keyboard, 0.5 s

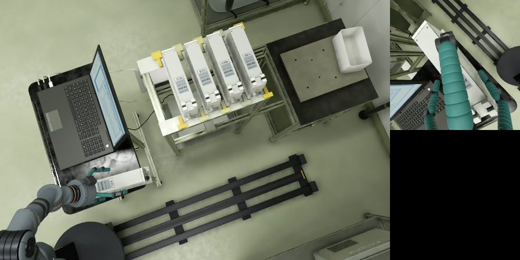R -335 1351 -7, 49 86 13, 27 -1 -96, 128. Base. Camera 1610, 0 99 17, 100 0 0

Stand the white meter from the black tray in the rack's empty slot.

> d7 f25 w2
